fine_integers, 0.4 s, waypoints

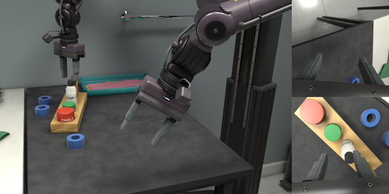R 497 -364 155, 3 0 -100, 27 -96 0, 48. L 588 155 162, 39 -30 -87, 69 -52 49, 70. Base. Camera 999 654 487, -61 -71 -35, -77 64 2
49674,-36355,15528,-31112,-4307,-444,4826,58805,15545,16175,23851,11873,3113,6963,0,0,0

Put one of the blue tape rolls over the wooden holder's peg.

53851,-27540,15397,-31282,4143,-1703,7681,58910,15588,16102,23838,11874,3090,6963,-5,0,2
